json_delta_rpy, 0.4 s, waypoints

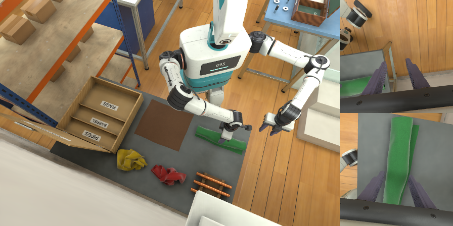R 430 -29 868, 0 -1 -100, 80 -60 1, 64. L 478 203 908, 0 0 -100, 61 79 0, 50. Base. Camera 691 -392 1983, -40 9 -91, 26 97 -2

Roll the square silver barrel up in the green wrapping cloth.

{"right": {"position": {"x": -0.9, "y": 0.9, "z": -6.5}, "rotation": {"roll": 0.4, "pitch": 0.4, "yaw": -0.5}, "grip": 0.57}, "left": {"position": {"x": -0.3, "y": -0.1, "z": 0.2}}}
